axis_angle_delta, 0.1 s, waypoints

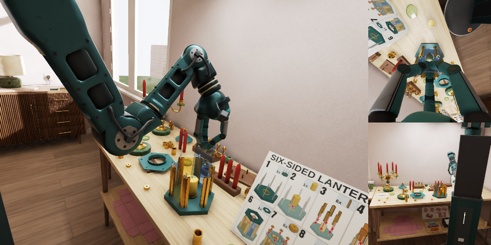R 447 135 303, 0 2 -100, -82 57 1, 0, tips 0 -6 151, 6 3 152, -9 5 152. Base. Camera 241 -347 544, 25 91 -33, 97 -23 9

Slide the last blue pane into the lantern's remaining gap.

position: 0.6 4.5 -1.1; rotation: -0.09 0.08 -0.99 3.3; gripper: 1.9; thumb: 0.0 1.9 -1.2; index: -2.3 -1.4 -1.9; middle: 2.6 -1.5 -1.9
base: 0.0 0.0 0.0
